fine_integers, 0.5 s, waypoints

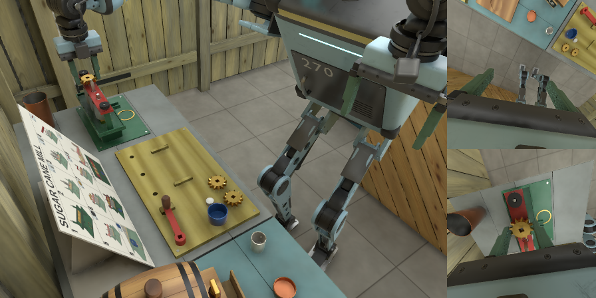R 508 -556 131, 0 0 -100, -97 24 0, 47. L 386 206 316, 0 0 -100, 0 -100 0, 110. Base. Camera 876 307 641, -55 -49 -67, -68 73 2
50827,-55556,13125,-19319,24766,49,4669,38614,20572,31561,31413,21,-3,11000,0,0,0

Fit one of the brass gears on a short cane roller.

50810,-55507,12168,-19170,24815,102,3672,38639,20555,31557,31409,21,6,11000,-6,1,1
